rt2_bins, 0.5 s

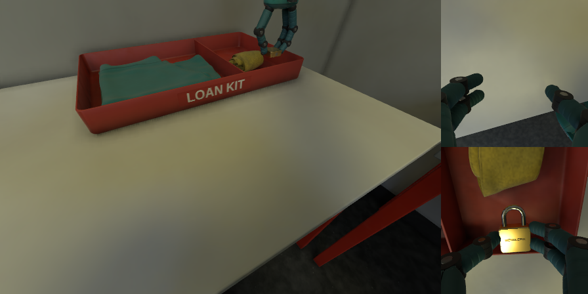R 495 -511 890, 0 1 -100, -21 -98 -1, 34, tips 0 -25 145, 12 26 147, -12 26 146. L 425 219 987, 15 -10 -98, -52 -85 1, 78, tips 0 48 146, 12 -47 147, -12 -47 147. Base. Head -40 45. Camera 171 -52 1046, 54 -46 -71, -64 -77 0

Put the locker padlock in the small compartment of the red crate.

0 130 124 124 128 128 128 216 128 128 128 128 128 128 128 128 128 128 128 128 128 128 128 96 128 128 128 128 128 128 128 128 128 128 128 128 128 128
